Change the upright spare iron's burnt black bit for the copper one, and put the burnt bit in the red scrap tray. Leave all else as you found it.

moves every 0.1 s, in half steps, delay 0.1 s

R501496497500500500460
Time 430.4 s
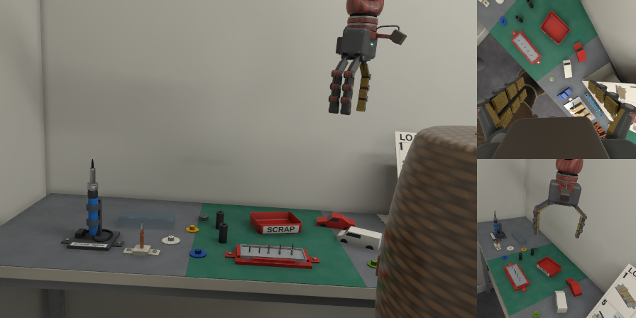C513 R564521474500600500556500583132e578376402

R491498495500500500460
R477500493500500500460
R448504487500502500500
R417506484500504500460
R389510479500510500460
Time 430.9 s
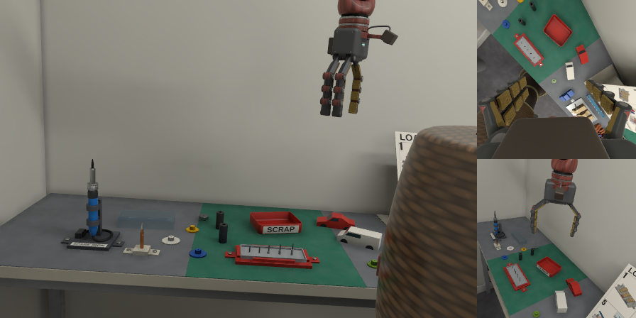C513 R557522473500600500557500582122e576377402

R373512478501516502460
R366512474501520502460
R366512474501524502460
R365512475501526502500
R365514475499526503500
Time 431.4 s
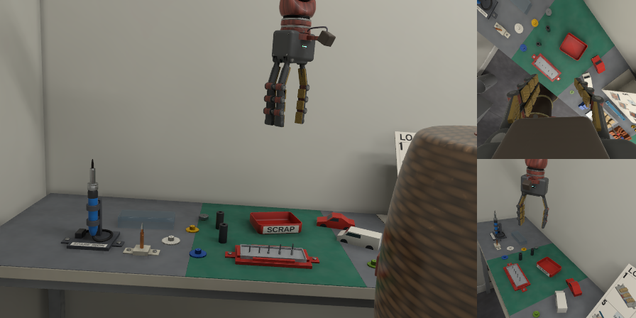C513 R525526467501600500569499572077e561380402

R365512475499526503500
R365510477501526502500
R365510477501526502500
R365512475501526502500
R365514475499526503500
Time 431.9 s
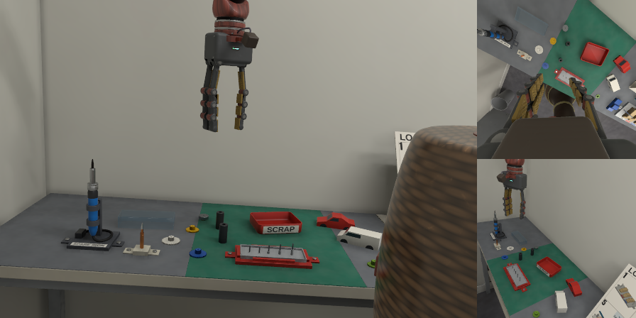C513 R490530462502600500584499554060e543388403

R365512477500526504500
R366512479500526504500
R365512477501526502500
R365512477501524502500
R365512477501520502500
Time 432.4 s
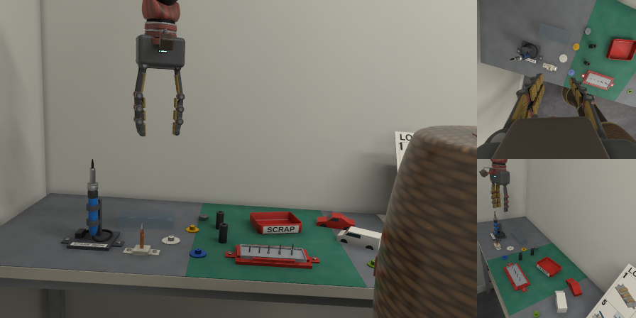C513 R456534456501600500594499534060e524400403

R375512479499516503500
R388510482499512503500
R417506488
R446502492502502504500
R476498496
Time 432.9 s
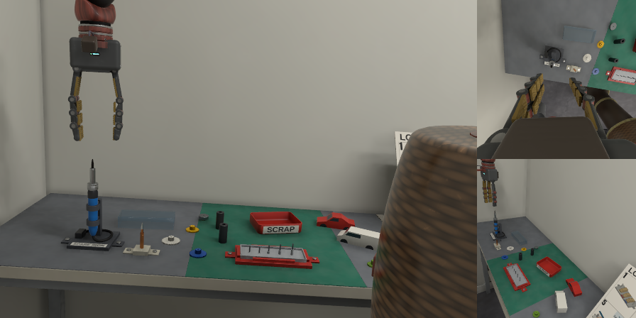C513 R428537451502600500597499524060e507416401

R493496499
hold
hold
hold
hold
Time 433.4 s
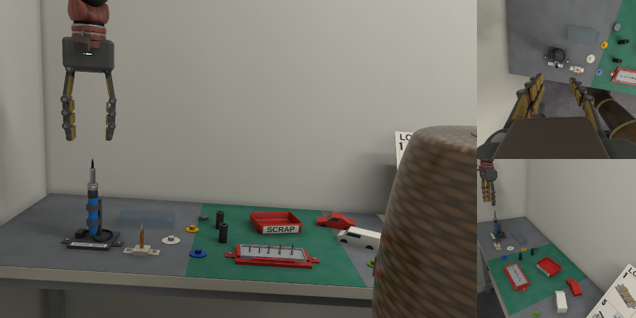C513 R426537451500600500597500524060e505418401

hold
hold
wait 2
R504494500
R507492501
hold
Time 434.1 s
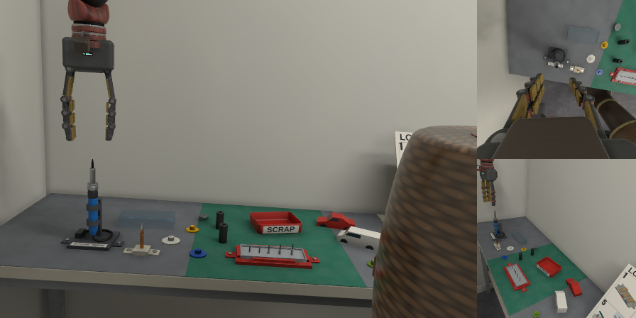C513 R426537451500600500597500524060e505418401

hold
hold
R503498501500502500490
R503510505500512500500
R501524511498530501500
R502536514498562501500
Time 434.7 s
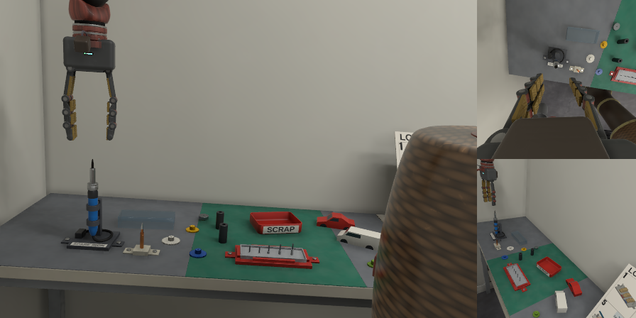C513 R426538451500600500598500521060e505418401

R501538517500594500500
R502538514502610499500
R502536510503616501500
R503538507501616502500
R503536507501616502500
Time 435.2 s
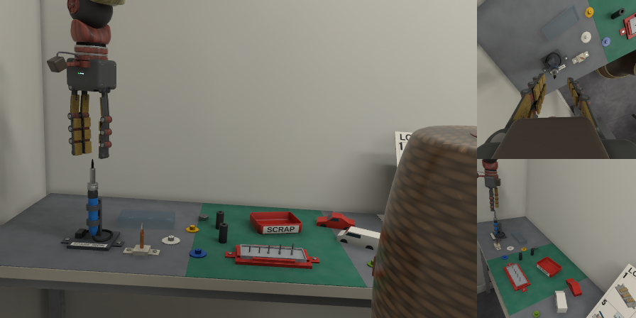C513 R425548455501600500585500447050e503426404

R503538505500616500500
R502540504500616500500
R504540503500612500500
R504538503500602500500
R504534500503572501500
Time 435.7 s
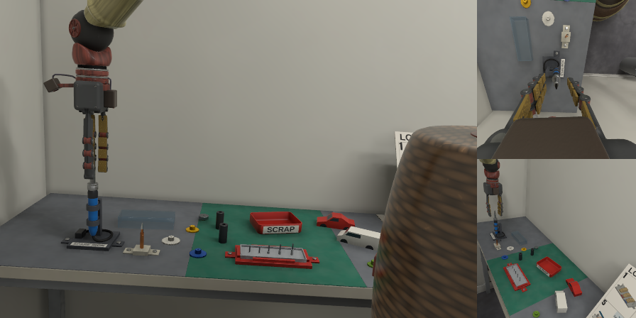C513 R425559456500600500501500400050e501434407

R504528498503540501500
R504512498
R504502500500504500500
hold
hold
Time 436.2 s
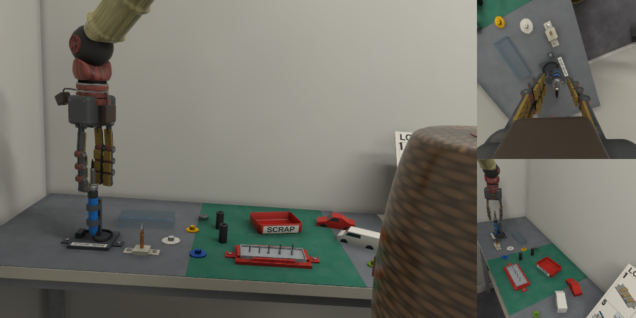C513 R425565456500600501466501406050e500438407

hold
R502498499498500501460
R501498497498498501500
R501498497
hold
hold
